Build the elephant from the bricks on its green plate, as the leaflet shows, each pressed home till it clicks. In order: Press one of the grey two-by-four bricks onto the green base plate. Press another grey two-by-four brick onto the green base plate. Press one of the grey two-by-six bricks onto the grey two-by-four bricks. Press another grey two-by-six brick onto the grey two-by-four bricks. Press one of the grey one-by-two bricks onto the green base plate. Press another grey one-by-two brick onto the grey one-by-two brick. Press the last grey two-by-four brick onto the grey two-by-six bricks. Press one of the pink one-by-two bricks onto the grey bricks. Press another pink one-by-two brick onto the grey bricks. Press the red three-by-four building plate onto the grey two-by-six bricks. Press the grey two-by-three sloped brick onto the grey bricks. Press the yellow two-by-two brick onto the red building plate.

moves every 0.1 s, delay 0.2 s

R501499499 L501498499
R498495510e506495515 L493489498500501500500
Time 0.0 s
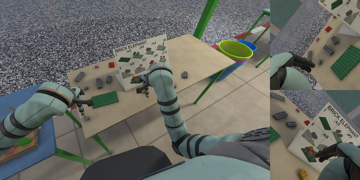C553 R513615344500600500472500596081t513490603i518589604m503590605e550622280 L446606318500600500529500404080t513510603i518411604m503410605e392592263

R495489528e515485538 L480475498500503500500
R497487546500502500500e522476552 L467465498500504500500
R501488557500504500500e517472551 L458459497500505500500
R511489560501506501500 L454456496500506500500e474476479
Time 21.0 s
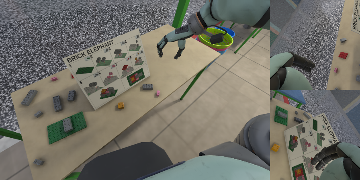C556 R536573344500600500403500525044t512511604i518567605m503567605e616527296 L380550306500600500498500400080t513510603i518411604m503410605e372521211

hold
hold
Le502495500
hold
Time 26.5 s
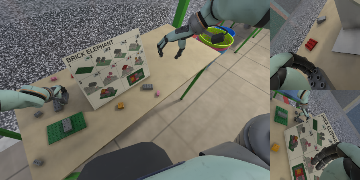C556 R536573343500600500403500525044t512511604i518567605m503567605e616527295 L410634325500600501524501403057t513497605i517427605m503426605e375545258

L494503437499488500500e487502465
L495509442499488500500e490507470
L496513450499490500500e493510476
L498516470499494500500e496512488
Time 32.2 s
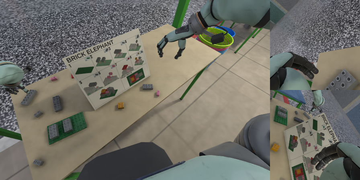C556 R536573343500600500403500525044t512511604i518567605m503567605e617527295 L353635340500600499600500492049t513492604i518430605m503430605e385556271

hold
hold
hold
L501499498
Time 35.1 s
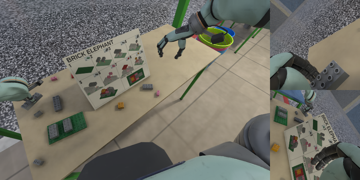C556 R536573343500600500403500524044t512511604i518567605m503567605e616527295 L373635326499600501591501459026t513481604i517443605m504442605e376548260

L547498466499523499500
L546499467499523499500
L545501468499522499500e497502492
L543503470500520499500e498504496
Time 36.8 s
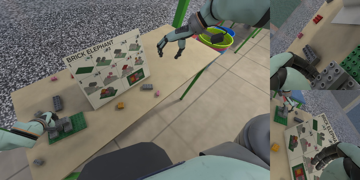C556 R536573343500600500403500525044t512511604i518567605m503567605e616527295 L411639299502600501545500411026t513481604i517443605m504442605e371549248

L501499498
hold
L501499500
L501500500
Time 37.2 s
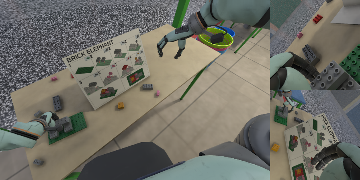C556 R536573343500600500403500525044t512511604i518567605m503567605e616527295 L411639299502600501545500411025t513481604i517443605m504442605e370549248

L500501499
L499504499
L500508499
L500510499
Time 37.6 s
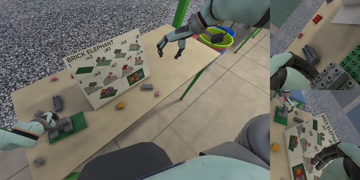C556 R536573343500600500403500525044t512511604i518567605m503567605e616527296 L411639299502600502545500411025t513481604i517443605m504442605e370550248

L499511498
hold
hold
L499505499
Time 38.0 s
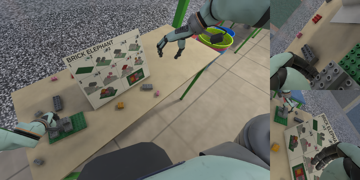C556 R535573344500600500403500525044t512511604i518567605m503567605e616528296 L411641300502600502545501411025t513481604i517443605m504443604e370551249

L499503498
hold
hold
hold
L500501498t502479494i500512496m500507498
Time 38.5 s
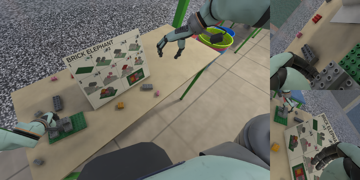C556 R535573344500600500403500525044t512511604i518567605m503567605e616528296 L411641300502600502545501411025t513481604i517443605m504443604e370551248

L500499499t500493499i500504499m500503500
Lt500501500i500499500m500500499
Lt500501500m500499500
Lt500501500i500498500m500498500
L500497498t500502500i500498500m500497500e501497502
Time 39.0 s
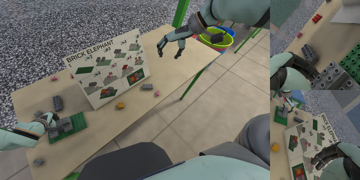C556 R536573343500600500403500525044t512511604i518567605m503567605e616527295 L412640299502600501545500411028t513483605i517442605m504442605e371550248

L500486498t500505500i500494500m500494500e500489499
L500473502t500506500i500492500m500492500e498481495
L499462516t500504500i500494500m500494500e501475500
L499455531499500501500e505470509
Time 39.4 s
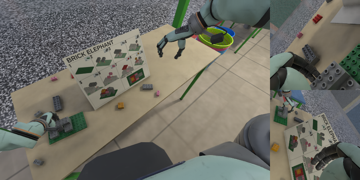C556 R536573343500600500403500524044t512511604i518567605m503567605e616527295 L412638299502600501545500411033t512485604i517439605m504438605e370548248

L499453540
L500456542499500501500
L500467536499500501500
L500477528
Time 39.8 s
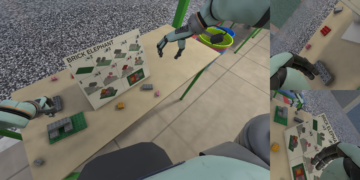C556 R536573344500600500403500525044t512511604i518567605m503567605e616527296 L411620311502600501545500411043t512489604i517433605m504433605e372536250

L500488514
L500496503
hold
hold
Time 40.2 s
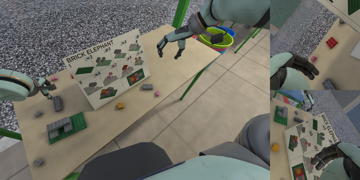C556 R536573343500600500403500525044t512511604i518567605m503567605e616527295 L411610323501600499545499411043t512489604i517433605m504433605e375531255

B500499501
B502494509
B506486523
B509477539
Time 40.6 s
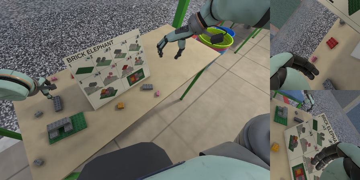C556 R536573343500600500403500525044t512511604i518567605m503567605e617527297 L411610324501600500545500411043t512489604i517433605m504433605e376531255

B512469552
B515463561
B516460566
L500498500 B516461566
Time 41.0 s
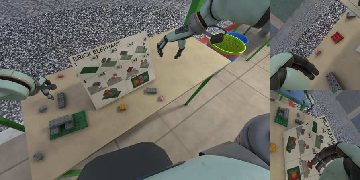C556 R536573344501600500403501525044t512511604i518567605m503567605e617528296 L412610324501600500545499411043t512489604i517433605m504433605e376531256

B515464560
L498499498500500500500 B512470550
B509478538
B505487522
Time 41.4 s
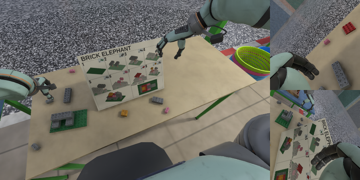C556 R535574343500600500403500524044t512511604i518567605m503567605e615527295 L411610324500600500545500411043t512489604i517433605m504433605e374531254

hold
hold
hold
hold
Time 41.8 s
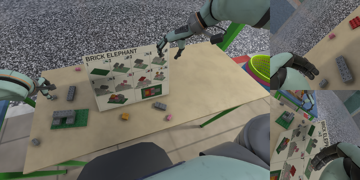C556 R535573343500600500403500524044t512511604i518567605m503567605e616527295 L411610323500600500545499411043t512489604i517433605m504433605e374531254

hold
hold
Lt500504501i500494500m500498501
Lt500517500i501480497m500487500
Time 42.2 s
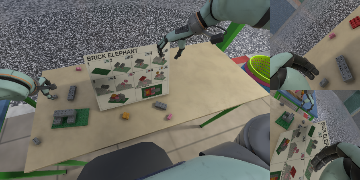C556 R536573344500600500403500525044t512511604i518567605m503567605e616527296 L411610324500600500545499411043t512489604i517433605m504433605e375531255

Lt499530494i500469492m500473495
Lt500536485i500464485m500465489
Lt500527485i500474487m500469487
Lt500515489i500486491m500481490
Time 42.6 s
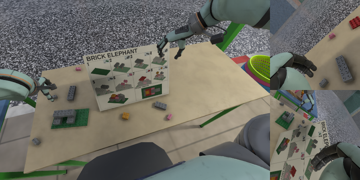C556 R536573343500600500403500525044t512511604i518567605m503567605e616527295 L411610324500600500545500411080t512510603i518410601m503415603e375531255

Lt501506495m500491494
Lt501502497
L500499500t501499501i500503502m500503502
L499506508500504500500t500496503i500505504m500505504
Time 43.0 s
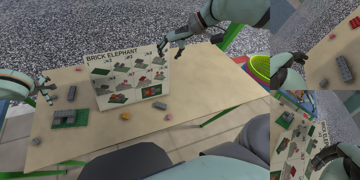C556 R536573343500600500403500525044t512511604i518567605m503567605e616527295 L411610324500600500545499411080t512530590i518390590m503390592e375531255

L498515518500510500500t500496504m500505504
L498526528501513500500t500496503i500504504m500505504
L499534534501515500500i500504503
L499537534501516500500t500498502
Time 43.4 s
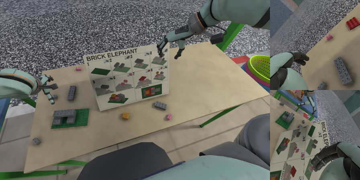C556 R536573344500600500403500525044t512511604i518567605m503567605e616527296 L411615330500600499536499407080t513528593i518394593m503394595e377536260

L499536531501515500500t500498502
L500531524501511500500t500499501i500501501e515521522
L500523517502508500500t500495502i500506503m500504501
L500512508t500499500i501500500m500501500
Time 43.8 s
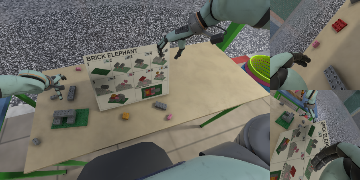C556 R536573343500600500403500525044t512511604i518567605m503567605e616527295 L411630342500600499517499401080t513525595i518398596m503397597e381545267

L500504501501501500500i500499499
Li500497499m500498500
hold
hold
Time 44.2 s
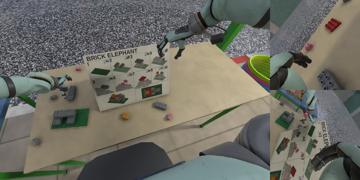C556 R536573343500600500403500525044t512511604i518567605m503567605e616527295 L411637347500600500510500400080t513523596i518399596m503399597e384549271

hold
L499498499
hold
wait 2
L500514499
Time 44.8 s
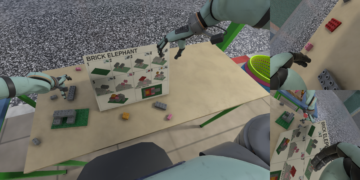C556 R536573343500600500403500525044t512511604i518567605m503567605e616527295 L411636347500600500510500401080t513523596i518398597m503397598e384549271

L500528499500501500500
L500527499
L500519499
L500509499
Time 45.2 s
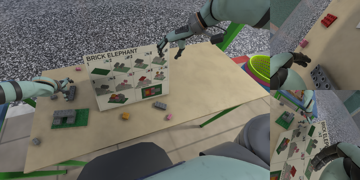C556 R536573343500600500403500525044t512511604i518567605m503567605e616527295 L411644347500600500509500400080t513523596i518398597m503397598e385554272

hold
hold
Lt500498502i500505503m500504502
Lt500495503i500507504m500506503
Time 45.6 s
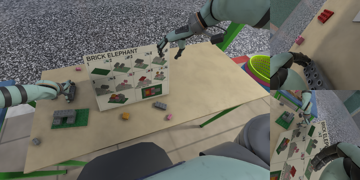C556 R536573343500600500403500525044t512511604i518567605m503567605e616527295 L411648347500600500509500400080t513523596i518398597m503397598e386559272

Li500507504m500506503
Li500506503m500505503
Lt500498501i500504503m500504503
Lt500498501i500504503m500504503
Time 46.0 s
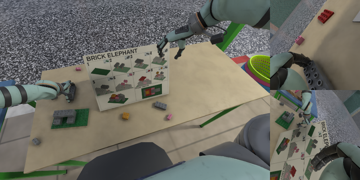C556 R536573343500600500403500525044t512511604i518567605m503567605e616527295 L411648347500600500509500400080t513519598i518405601m503403601e386559272

Li500505503m500504503
Lt500497502i500502501m500505503
Lt500502499m500505501
Lm500506501
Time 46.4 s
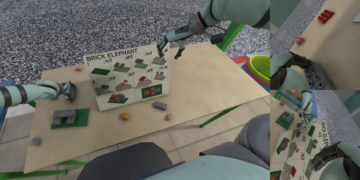C556 R536573343500600500403500525044t512511604i518567605m503567605e616527295 L410648348500600500509500400080t513518599i518407603m503407604e386559272

Lm500505500
Lt500497501i500505502m500501500
Lt500491504i500508503m500501501
Lt500485505i500511504m500503501
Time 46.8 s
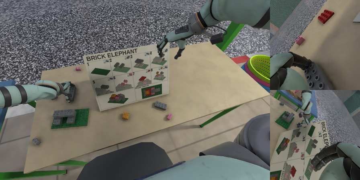C556 R536573343500600500403500525044t512511604i518567605m503567605e616527295 L410648348500600500509500400080t513519598i518408603m503412605e386559272

Lt500485505i500511504m500505501
Li500512504m500506501
Lt499489503
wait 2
L505482497500503500500
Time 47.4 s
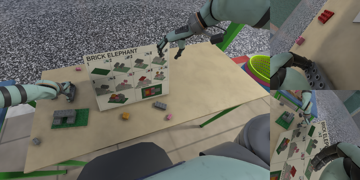C556 R536573343500600500403500525044t512511604i518567605m503567605e616527295 L410648348500600500509500400080t513516601i518409603m504412606e386558272

L511463494500507500500
L516450490500511500500e493459495
L519442487500513500500e495453494
L520440486500515500500e498450492
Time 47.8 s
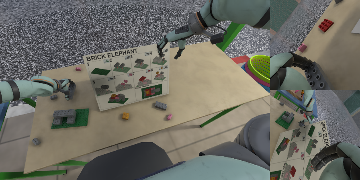C556 R536573343500600500403500525044t512511604i518567605m503567605e616527295 L414638346500600500502500400080t513516601i518409603m503411606e384552271

L520441485499517500500e500450489
L519441483499518500500e503450486
L518442481499520499500e503455483
L518451477499525499500
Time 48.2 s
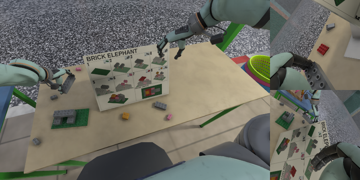C556 R536574343500600500403500524044t512511604i518567605m503567605e616528295 L422613340499600501479501402080t513516601i518409603m503411606e382532266

L517461474499529500500
L511480470499531500500
L505497468499533499500
L496516468499534499500
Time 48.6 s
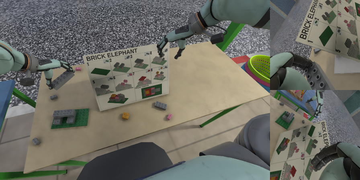C556 R536573343500600500403500524044t512511604i518567605m503567605e616527295 L429594328499600501438500421080t513516601i518409603m503411606e379519255

L489532468499533499500
L485543470499529499500
L482550473500526499500t500490502i498513503m500507500
L481552476500522500500e496531500
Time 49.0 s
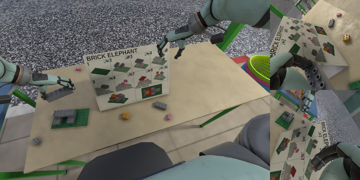C556 R536573343500600500403500525044t512511604i518567605m503567605e616527295 L426604317499600500411499454080t513516601i518409603m503411606e373529250

L481552478500519500500
L484545483500514500500
L489536489500510501500
L494520494500505501500t498491502i500512504m501509501
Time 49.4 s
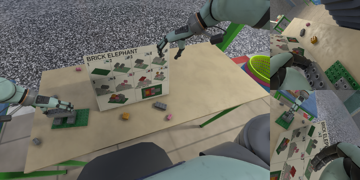C556 R536574344500600500403500525044t512511604i518567605m503567605e616527295 L418627307500600500401500485080t514514601i517409603m503411605e371544248

hold
Lt497492502i500513504
L500498499
hold
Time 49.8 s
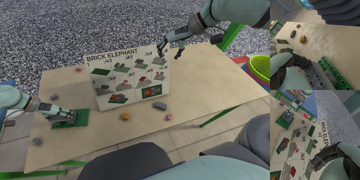C556 R536574343500600500403500525044t512511604i518567605m503567605e616527295 L416635305500600500400500491080t514515601i518408603m504411605e371551249

L499499499498501500500
L498501498497501501500
L499505499498500501500
L500508499499500500500
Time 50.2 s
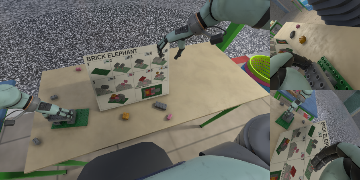C556 R536574344500600500403500525044t512511604i518567605m503567605e616527295 L415635305499600498400499492080t513516601i518409604m504411605e371551250

L500508499
L500507500
L500506500
L500504500
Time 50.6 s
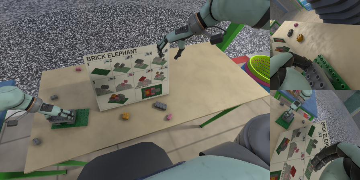C556 R536574343500600500403500525044t512511604i518567605m503567605e616527295 L415639305499600497400499492080t513516601i518409604m504411605e372554251

L501502500
L501499500
L500499500e501498504
L498499499
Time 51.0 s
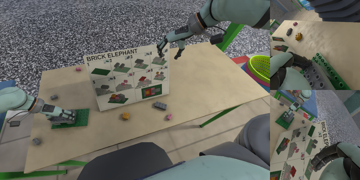C556 R536574344500600500403500525044t512511604i518567605m503567605e616527295 L415641305499600497400499492080t513516601i518409604m504411605e372555252

L499499498
L501499497
L501499498
L500500500
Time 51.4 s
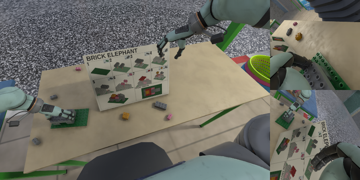C556 R536573343500600500403500525044t512511604i518567605m503567605e616527295 L415640305499600497400499492080t513516601i518409604m504411605e372554252

L500504500t499492502
L500507500
L500509499
L500511499
